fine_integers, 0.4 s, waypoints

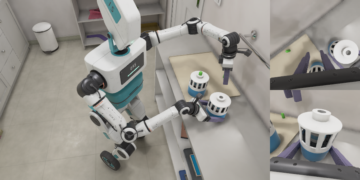R 587 181 24, 52 70 -50, 80 -60 0, 107. L 559 312 162, 15 8 -99, 29 -96 -4, 43. Base. Camera 685 -629 964, -45 53 -72, 79 60 -5
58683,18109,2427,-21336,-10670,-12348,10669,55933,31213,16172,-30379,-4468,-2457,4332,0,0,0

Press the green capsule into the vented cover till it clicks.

58698,18133,2338,-21361,-10679,-12348,9800,53056,44976,10844,-29483,-6478,-4496,4332,5,0,0
